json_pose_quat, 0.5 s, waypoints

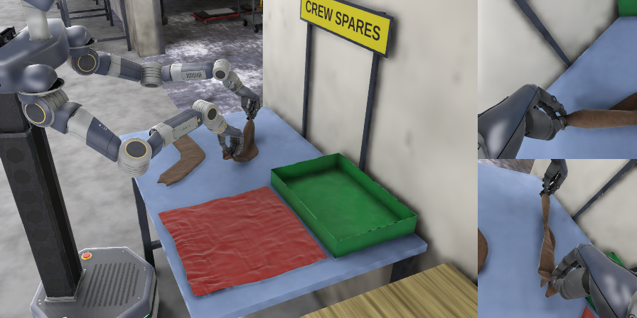R 611 2 886, 0 0 -100, 74 68 0, 0, tips 15 44 122, 17 57 126, 4 52 124, -12 48 122, -27 51 109. L 710 304 887, 0 0 -100, -99 -16 0, 0, tips 18 -43 123, 26 -55 126, 5 -53 124, -12 -49 122, -28 -51 109. Base. Camera 604 -1459 1724, 2 86 -51, 100 -4 -2
{"right": {"position": [0.611, 0.002, 0.886], "rotation": [0.001, 0.401, 0.916, 0.000], "gripper": 0.000, "thumb": [0.015, 0.044, 0.122], "index": [0.017, 0.057, 0.126], "middle": [0.004, 0.052, 0.124], "ring": [-0.012, 0.048, 0.122], "little": [-0.027, 0.051, 0.109]}, "left": {"position": [0.710, 0.304, 0.887], "rotation": [0.001, -0.760, 0.649, 0.000], "gripper": 0.000, "thumb": [0.018, -0.043, 0.123], "index": [0.026, -0.055, 0.126], "middle": [0.005, -0.053, 0.124], "ring": [-0.012, -0.049, 0.122], "little": [-0.028, -0.051, 0.109]}, "base": [0.000, 0.000, 0.000]}

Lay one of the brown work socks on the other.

{"right": {"position": [0.603, 0.000, 0.886], "rotation": [0.000, 0.393, 0.919, -0.001], "thumb": [0.018, 0.065, 0.112], "index": [0.019, 0.037, 0.118], "middle": [0.005, 0.046, 0.121]}, "left": {"position": [0.697, 0.303, 0.888], "rotation": [0.000, -0.766, 0.643, 0.000], "thumb": [0.018, -0.066, 0.111], "index": [0.020, -0.037, 0.118], "middle": [0.005, -0.046, 0.121], "ring": [-0.012, -0.048, 0.122], "little": [-0.028, -0.049, 0.109]}}
